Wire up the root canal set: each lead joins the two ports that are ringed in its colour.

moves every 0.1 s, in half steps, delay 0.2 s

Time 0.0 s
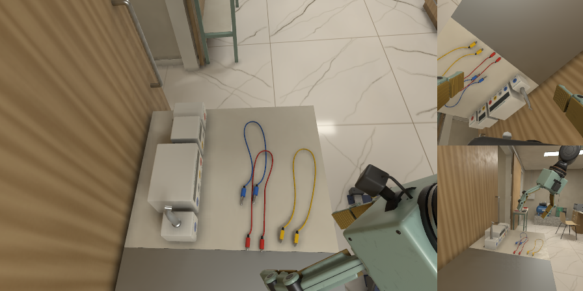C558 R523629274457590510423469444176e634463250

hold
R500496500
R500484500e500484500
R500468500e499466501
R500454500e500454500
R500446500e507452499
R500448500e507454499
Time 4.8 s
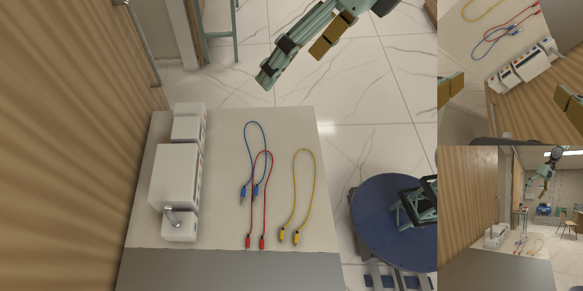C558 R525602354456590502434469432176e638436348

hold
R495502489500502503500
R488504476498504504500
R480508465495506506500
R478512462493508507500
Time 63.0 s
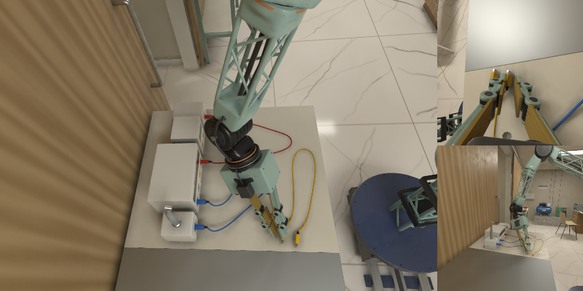C558 R520699300533580450414548520017e537522343

R508510497501500504500
R507508495503500515500
R505506497507500527500
R507506495508500533500
R508508497509500533500
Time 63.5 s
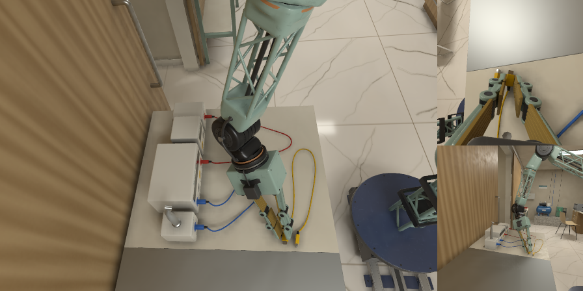C558 R523700300528583451411542520018e539517342

R508508497508498529500
R509506499506498523500
R508506497505498518500
R508508497504498517500
R509510496506498515500
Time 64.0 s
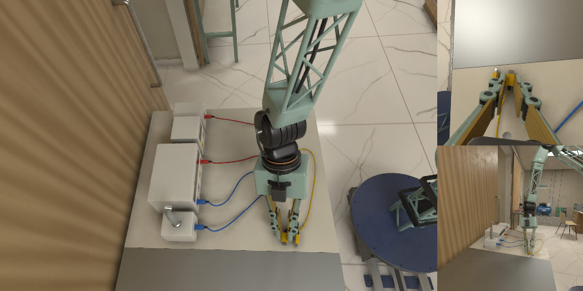C558 R525700299503590456404514523018e545508337

R509512499506500515500
R509512499504500509500
R507510500
hold
hold
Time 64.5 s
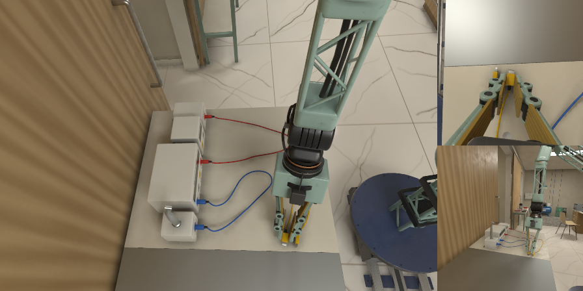C558 R526701299488591460403498524018e546506334

R506508501502498499491
R506504501502498499491
R506504501502500499491
R503502500
R501494502
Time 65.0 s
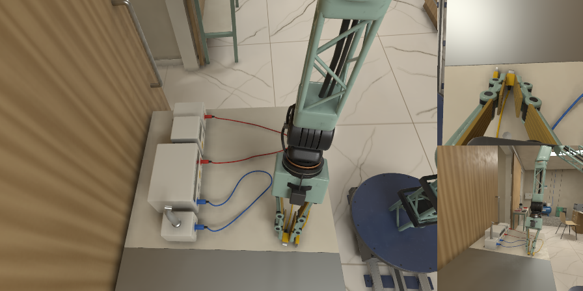C558 R526701299490591460403500522017e546506334

R497480507
R491466519500510500500
R484460533498522501500
R474462550497530502500
R464466567497534502500
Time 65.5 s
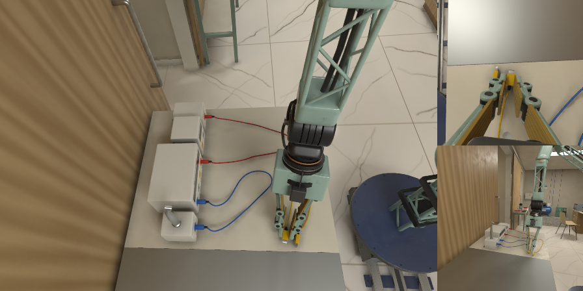C558 R525696301488591461404500528017e549501336

R459472577498536501500
R456478580500536503500
R454482581501538504500
R454486581501538504500
R452492582501538504500
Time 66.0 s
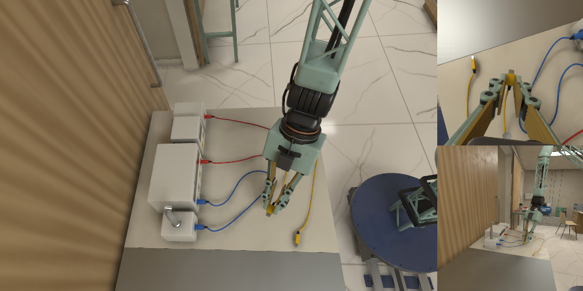C558 R516688320475590464417499556017e553495351

R451494580502538503500
R451498580502538503500
R450498582502538503500
R448502580501538504500
R447506578501538504500
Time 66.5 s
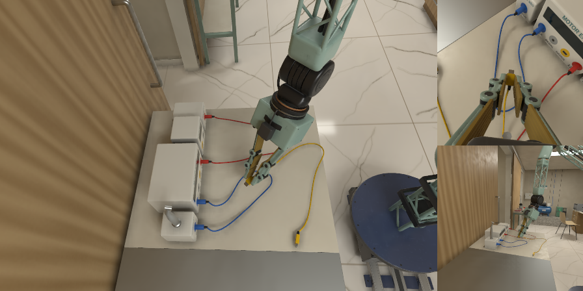C558 R503687341463589474440499580017e554495362

R446508577501538504500
R443510576502540503500
R444514571502540503500
R446518562502538503500
R450520547503538505500
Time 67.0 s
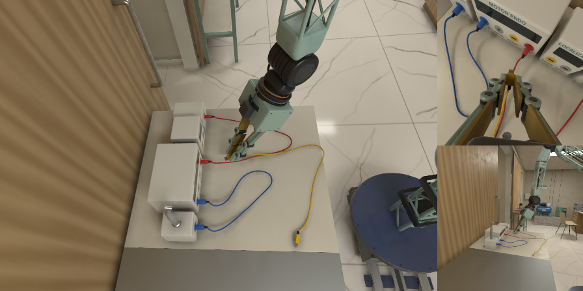C558 R490688362454588486470500596017e552499369

R458520534503538505500
R466518521503534505500
R475518510502526503500
R487512502501514502500
hold
